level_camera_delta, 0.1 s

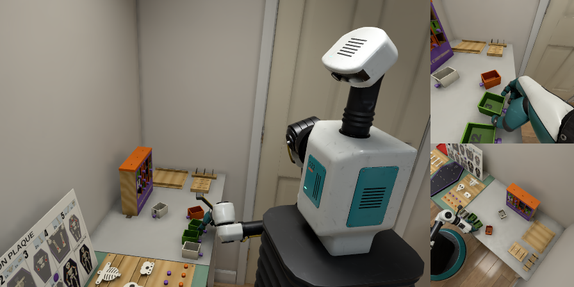R -10 791 1034, -50 85 18, 34 0 94, 32, tips 15 15 124, 15 79 125, 6 44 74, -10 41 66, -22 39 60. Base. Camera 831, 2 39 92, 100 -5 0

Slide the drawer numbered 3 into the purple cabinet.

R500504500500500500501t500499500i500500500m500500500r501500500l500500500 B500500500
